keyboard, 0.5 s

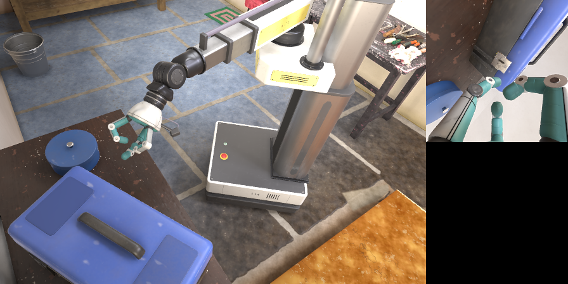R -177 656 498, -41 52 -75, -25 -85 -46, 9, tips 0 0 147, 16 9 109, -16 9 108. Camera 823, 7 76 65, 100 -9 0

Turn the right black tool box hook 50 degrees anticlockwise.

> f16
